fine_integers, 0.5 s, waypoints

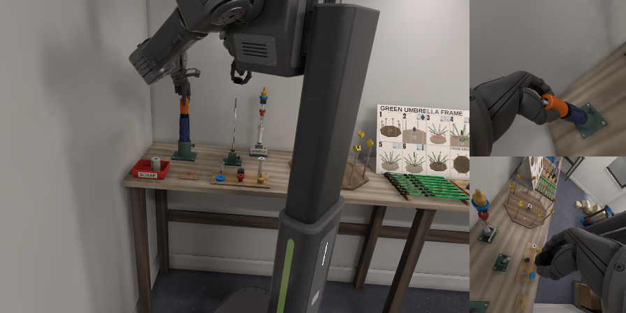R 331 -193 361, 21 6 -98, -94 -27 -22, 27, tips 12 19 104, 20 58 105, 5 60 106, -9 36 47, -18 35 42. L 553 -134 243, 0 0 -100, -59 81 0, 26, tips 14 -18 104, 20 -56 105, 5 -57 105, -8 -35 47, -18 -35 43. Base. Camera -380 720 545, 56 -73 -39, -77 -63 6
33065,-19293,36088,-23681,17740,-1931,2676,1224,1949,10431,2042,5798,10547,531,5971,10552,-882,3573,4701,-1840,3548,4249,55290,-13435,24285,-9672,29873,62,2621,1376,-1756,10420,2014,-5558,10494,527,-5715,10486,-813,-3548,4711,-1825,-3483,4281,0,0,0

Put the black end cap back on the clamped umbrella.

33141,-19325,36063,-23685,17744,-1924,1196,1331,3138,10148,1950,5246,10432,518,5225,10337,-901,3596,4698,-1796,3502,4292,55412,-13419,23602,-9692,29853,38,1144,1303,-2268,10316,1964,-5409,10460,552,-5472,10422,-913,-3648,4711,-1798,-3485,4278,15,-9,-1
